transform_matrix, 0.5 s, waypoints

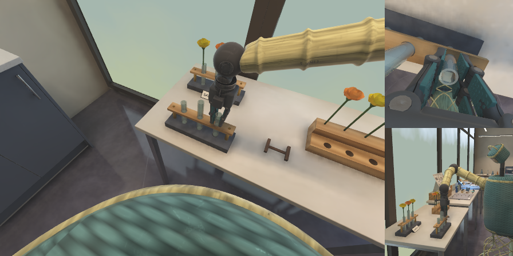R 540 112 132, 0 1 -100, -8 -100 -1, 21. Camera 118 30 600, 57 25 -78, 41 -91 0
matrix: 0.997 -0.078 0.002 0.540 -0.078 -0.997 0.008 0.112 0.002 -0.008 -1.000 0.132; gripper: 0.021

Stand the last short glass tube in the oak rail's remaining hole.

matrix: 0.997 -0.076 0.001 0.541 -0.076 -0.997 0.001 0.111 0.001 -0.001 -1.000 0.117; gripper: 0.000
